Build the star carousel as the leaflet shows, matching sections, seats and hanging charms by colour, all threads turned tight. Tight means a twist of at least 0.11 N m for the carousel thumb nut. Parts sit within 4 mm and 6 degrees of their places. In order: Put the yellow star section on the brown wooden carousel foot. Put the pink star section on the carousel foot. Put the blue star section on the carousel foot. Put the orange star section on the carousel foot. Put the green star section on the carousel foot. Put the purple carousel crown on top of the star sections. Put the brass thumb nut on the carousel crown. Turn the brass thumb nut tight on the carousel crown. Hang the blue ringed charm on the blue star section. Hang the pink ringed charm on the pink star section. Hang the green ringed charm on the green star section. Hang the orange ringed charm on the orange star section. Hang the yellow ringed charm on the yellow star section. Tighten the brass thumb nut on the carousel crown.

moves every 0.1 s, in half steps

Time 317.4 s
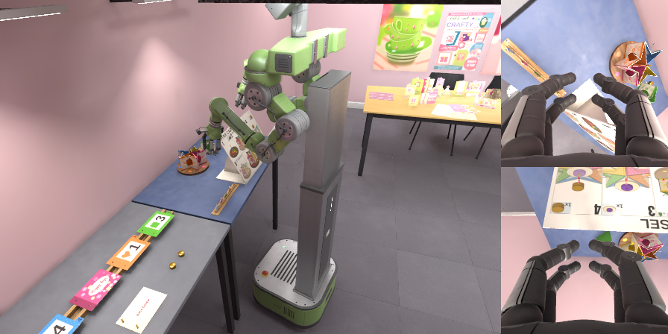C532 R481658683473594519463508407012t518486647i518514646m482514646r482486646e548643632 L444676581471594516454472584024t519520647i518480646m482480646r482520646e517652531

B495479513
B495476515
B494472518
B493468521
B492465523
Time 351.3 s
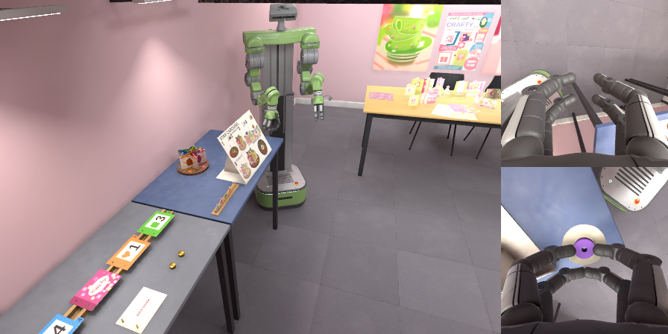C532 R528717717497600498577504564020t518482631i518519631m482505630r482494630e509683787 L612704732507595468467472410024t519520647i518480646m482480646r482520646e602680821

hold
hold
B501497503
B503489515
B506475532
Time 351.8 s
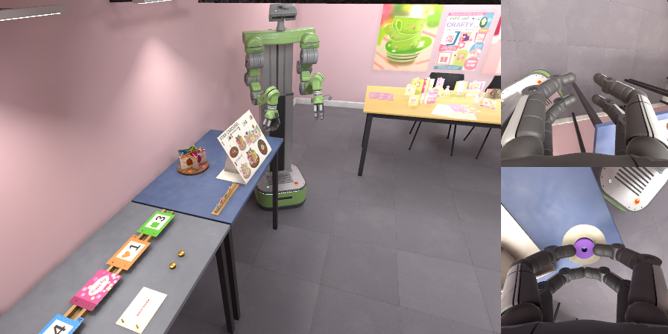C532 R529716717497600497576504565020t518482631i518519631m482505630r482494630e508683786 L612704733507594468468472410024t519520647i518480646m482480646r482520646e600680821

B510462549
B513452561
B515446569
B515445570
B514449566
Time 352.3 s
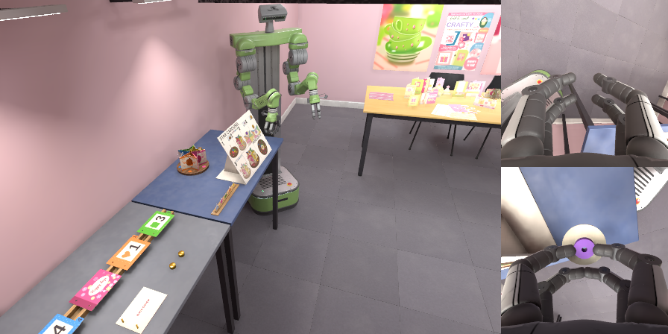C532 R529717703498600497561504580020t518482631i518519631m482505630r482494630e495683767 L607703737514594470488472405024t519520647i518480646m482480646r482520646e578680821

B512457556
B509468542
B505482525
hold
hold
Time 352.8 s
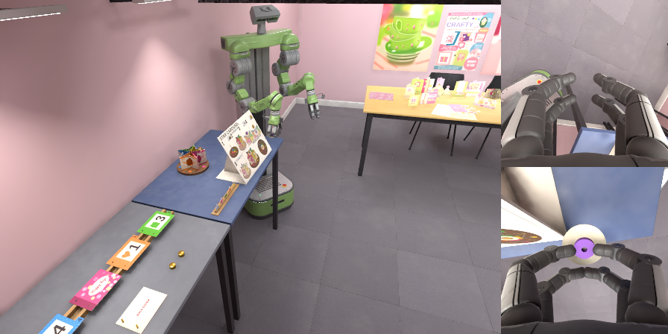C532 R532717695498600497549503587020t518482631i518519631m482505630r482494630e490683754 L605704738518594473501472404024t519520647i518480646m482480646r482520646e565680818

hold
hold
hold
hold
R494478457497500501500
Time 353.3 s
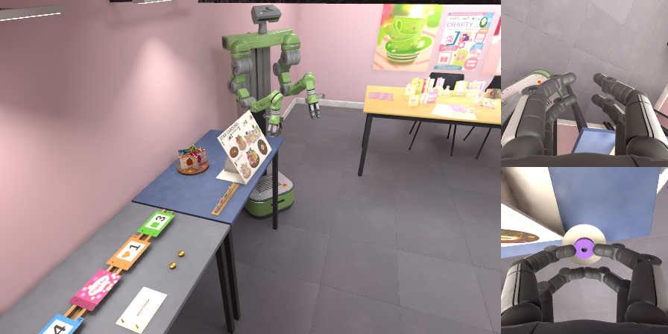C532 R533717696498600497550504587020t518482631i518519631m482505630r482494630e490683754 L605704739518594472500472404024t519520647i518480646m482480646r482520646e565680818

R494456417494502504500
R493442396494502504500
R488442396494502504500 L501500503
R481440397492502503500
R476438399492502503500
